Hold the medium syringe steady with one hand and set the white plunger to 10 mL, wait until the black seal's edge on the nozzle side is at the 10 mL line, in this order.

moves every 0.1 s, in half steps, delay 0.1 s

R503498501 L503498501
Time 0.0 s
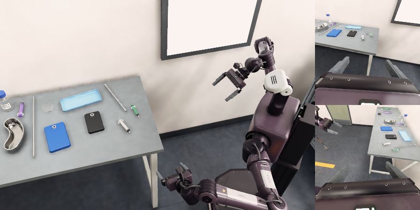C547 R583791537426560468455492589110e659778623 L515818439463545581591502541110e620803384

R503496501 L503494501
R504490500e500490500 L503488501e498490501
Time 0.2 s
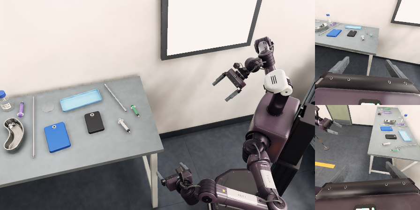C547 R583790537427560468455492589110e659778622 L515818439463545581591502541110e620803384

R504478500e500478500 L503478501e500478500
R503468501e498468501 L504468500e500468500
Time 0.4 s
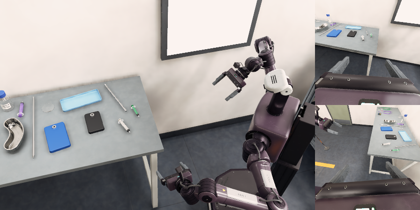C547 R583788537427560468455492589110e659775622 L515816439463545581591501541110e620801384

R503460501e498462501 L504458500e498462501
R503454501e497458499 L503450501e496458500
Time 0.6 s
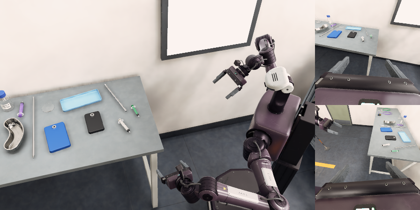C547 R583784537427560468455492589110e659771622 L515811439463545581591502541110e620797384

R504452500e497458499 L503450501e496458500
R504452500e497458499 L503454501e498458501
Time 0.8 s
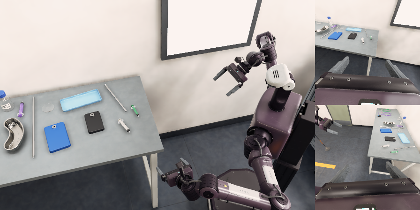C547 R583778537427560468455492589110e659766622 L515806439463545581591501541110e619792384

R503460503e498462501 L503460501e498460501
R503462503e498462501 L503460501e498462501
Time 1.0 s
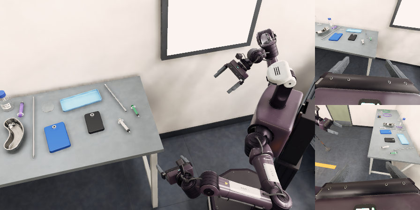C547 R583774537427560468455492589110e659762622 L515801439463545581591501541110e619788384

R503460501e500460500 L503458501e498462501
R503460501e500460500 L503460501e498462501
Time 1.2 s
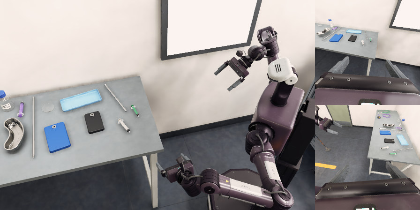C547 R583769537427560468455492589110e659758622 L515797439463545581591502541110e619783384

R504460500e498460501 L504458500e498460501
R504456500e498458501 L504456500e498458501
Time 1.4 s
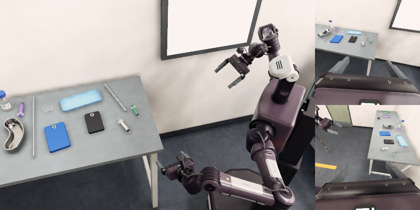C547 R583765537427560468455492589110e659753622 L515793439463545581591501541110e619779384

R503460501e498460501 L503458501e500458500
R503464501e498462501 L503462501e498460501
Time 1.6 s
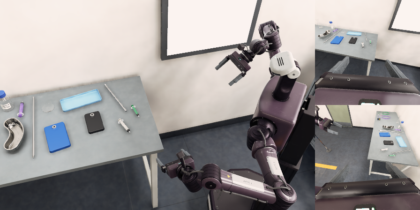C547 R583760537427560468455492589110e659749622 L515788439463545581591502541110e619774384

R503462503e498462501 L503460503e498462501
R505458502e498460501 L503458503e498460501
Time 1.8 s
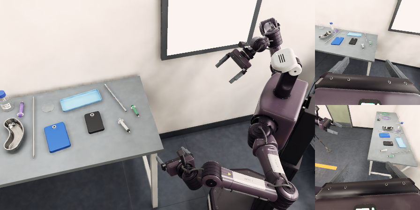C547 R583756537427560468455492589110e659744622 L515784439463545581591501541110e619770384

R504458500e500458500 L504458500e498458501
R503456501e499458498 L504456500e498458501
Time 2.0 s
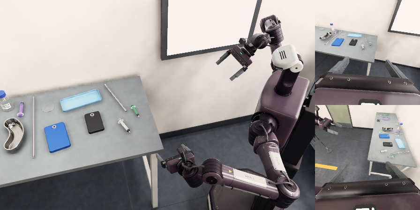C547 R583752537427560468455492589110e659740622 L515779439463545581591502540110e620765384

R503458501e497460499 L503458501e497460499
R504460500e498462501 L503460501e497462499
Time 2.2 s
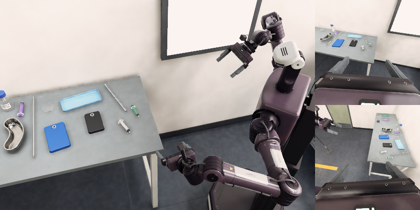C547 R583747537427560468455492589110e659735622 L515775439463545581591501541110e619761384

R504462500e498462501 L503460501e497462499
R503462501e498462501 L504458500e498460501
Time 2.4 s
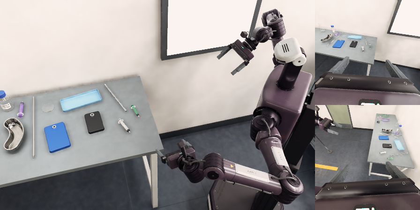C547 R583743537427560468455492589110e659731622 L515770439463545581591501541110e619757384

R503462503e498462501 L504460500e498460501
R505466502e499464503 L503466501e500462500
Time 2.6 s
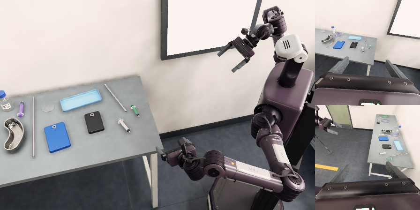C547 R583738537427560468455492589110e659727622 L515766439463545581591501541110e620752384

R504476500e499470503 L503476501e500468500
R503486501e498482501 L504486500e500482500
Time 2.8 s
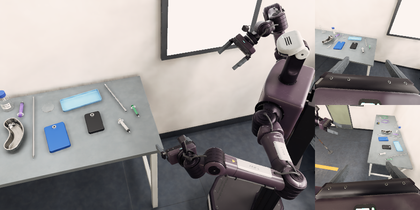C547 R583736537427560468455492589110e659723623 L515764439463545581591502541110e620748384

hold
L503496501
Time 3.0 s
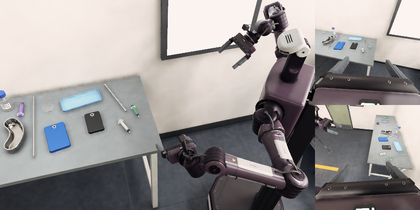C547 R583735537427560468455492589110e659722623 L515763439463545581591502541110e620748384

hold
hold
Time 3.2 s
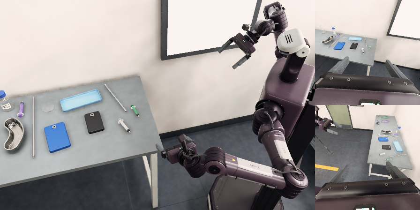C547 R583735537427560468455492589110e659723623 L515763439463545581591501541110e620748384

hold
B504502503
B512505509
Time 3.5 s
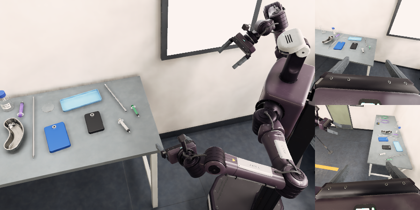C547 R583735537427560468455492589110e658723623 L515763439463545581591502541110e619748384

B522508516
B530512522
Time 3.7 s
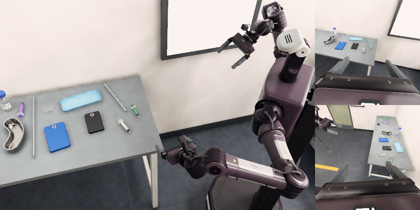C547 R579735536427560467453492588110e650722623 L513762436461545580590502543110e617748383

R490502502 B538515527
B544518531
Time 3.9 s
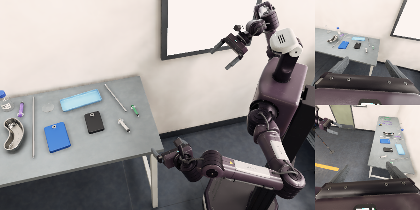C547 R567735534429560464449492586110e636722624 L506763431458545579588502547110e613748383

B548519534
L503498501 B550521537
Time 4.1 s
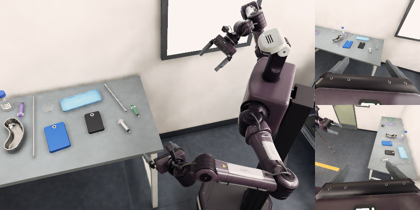C547 R553735530431560460445492583110e618722624 L497763425454545576586502551110e608748382

B551521538
B550521537
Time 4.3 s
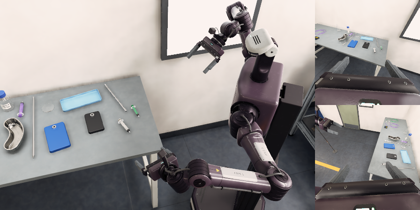C547 R539735525433560456440492580110e599722623 L490763417449545574583501556110e603748381

B548520536
B544519533
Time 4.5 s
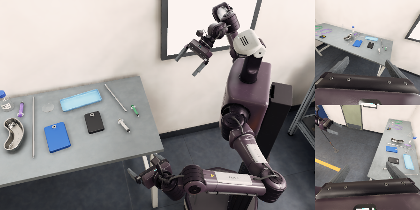C547 R526735520436560452436492576110e580722620 L483763409445545571579501561110e598748379

B539516529
B533513523
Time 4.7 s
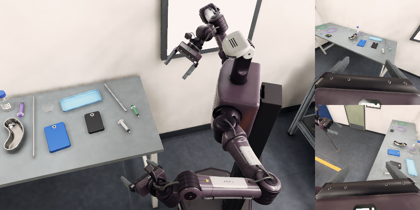C547 R516735515438560449432492573110e565722618 L477763402442545568577501564110e595748378

B525509518
B515506511
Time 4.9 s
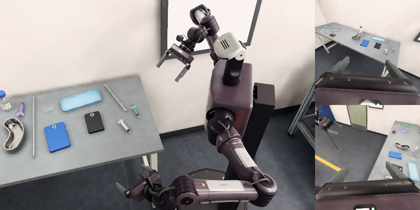C547 R509735511440560448430492571110e556722616 L474763397440545566575501566110e592748377

B506503505
hold
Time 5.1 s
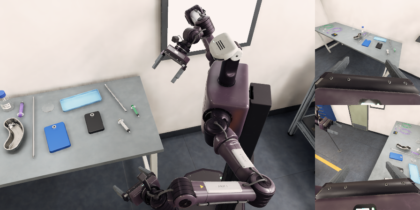C547 R507735510440560447430492571110e553722615 L473763396440545566574501567110e592748376

hold
hold
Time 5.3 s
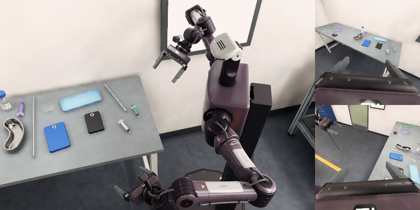C547 R509735510440560447430492571110e553722615 L475762396439545566574502567110e592748376

hold
hold
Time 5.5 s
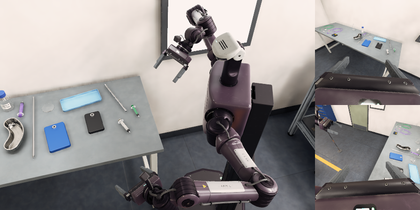C547 R509735510440560447430492571110e553722615 L474763396439545566574502567110e591748376

hold
hold
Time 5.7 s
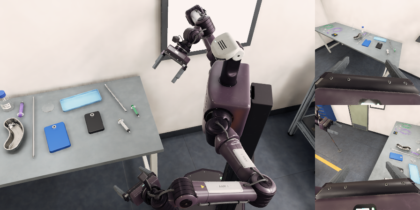C547 R507735510440560447430492571110e553722615 L473763396440545566574501567110e591748376

hold
hold
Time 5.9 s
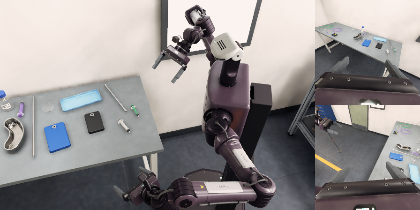C547 R508735510440560447430492571110e553722615 L474763396440545566574501567110e591748376

R489522511498508496500e512496502 L501516528
R471548519499518494500e510498504 L498538555497502499500
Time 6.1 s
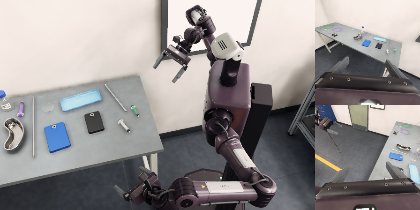C547 R507737511440561448431493572110e554722616 L474764398440545566574501567110e591749376

R461564525499526492500e499502503 L496550573497502497500
R458572529498528490500e497500499 L496556582497500497500
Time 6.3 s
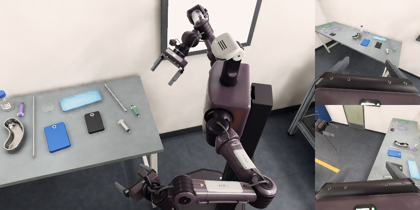C547 R502744513437562454438495579110e554722616 L473770406441546566575501566110e592751376

R459574531497530488500e491500495 L497558586497502497500
R459574531498530490500e479506492 L499558585
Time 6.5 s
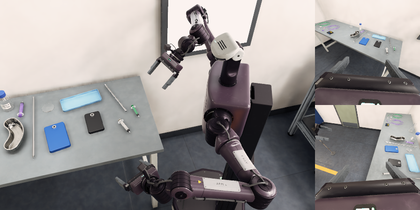C547 R497753517435565461447499585110e554722615 L473777415442548565575501566110e592753376

R458576529498530490500e477500488 L497560586497502499500
R460576528498530490500e481494486 L497560586497502497500
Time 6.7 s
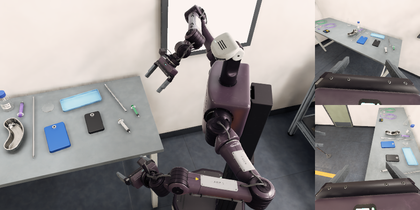C547 R492761520434567467457502590110e551723614 L472784425442549565576502565110e591754376

R459576531498530490500e473502483 L497560586497502497500
R459576531498530490500e464512483 L497560584497502497500
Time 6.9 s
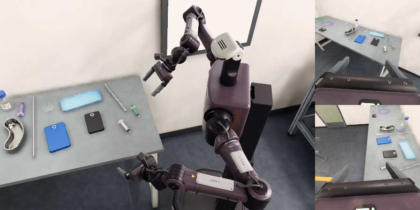C547 R487770523433570475468504595110e548723613 L472791434443550565576501565110e587754374

R461574530498530490500e461516480 L496560587497502497500
R461576530498530490500e466506476 L496560587
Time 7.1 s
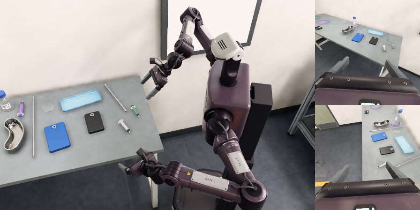C547 R483778526433572482480506598110e544725610 L471798443445552565577501564110e582754373

R461576530498530490500e471498473 L497558584497500499500
R462574529498530490500e467506473 L497558584497502497500
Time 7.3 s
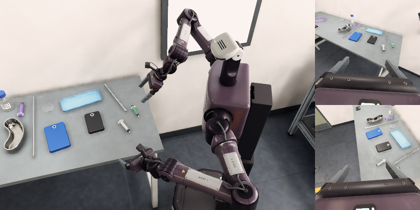C547 R478787529435575489491508599110e541724608 L470804453445553565577501564110e575755372

R462574529498530490500e460520473 L497560586497502497500
R461576530498530490500e459526474 L495560585497502497500
